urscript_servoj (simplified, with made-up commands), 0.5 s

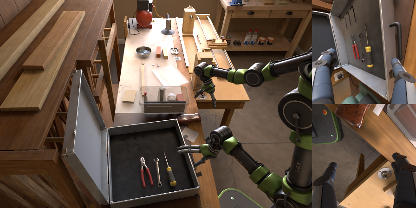R joints 0 39 36 0 -115 0, 600 -221 85, 0 0 -100, 100 0 0, 126, tips 0 -75 146, 12 74 147, -12 74 147. L joints -13 -25 120 -6 -89 47, 395 242 132, 61 43 -67, -55 -37 -75, 126, tips 0 75 145, 12 -74 147, -12 -74 147. Torso joints 816. Camera 98 817 1108, 49 -53 -69, -73 -69 1
right: servoj([0.0008, 0.6871, 0.6292, -0.0008, -2.0146, -0.0006])
right: rq_move(0)
right: set_thumb([0.000, -0.075, 0.146])
right: set_index([0.012, 0.074, 0.147])
right: set_middle([-0.012, 0.074, 0.147])
left: servoj([-0.2215, -0.4350, 2.0912, -0.1111, -1.5620, 0.8202])
left: rq_move(0)
left: set_thumb([0.000, 0.075, 0.145])
left: set_index([0.012, -0.074, 0.147])
left: set_middle([-0.012, -0.074, 0.147])
set_torso([0.816])

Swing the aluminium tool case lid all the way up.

right: servoj([-0.0019, 0.6873, 0.6285, 0.0006, -2.0144, 0.0023])
left: servoj([-0.0068, -0.4587, 2.0811, -0.0795, -1.5080, 0.6087])
left: set_index([0.012, -0.074, 0.146])
left: set_middle([-0.012, -0.074, 0.146])
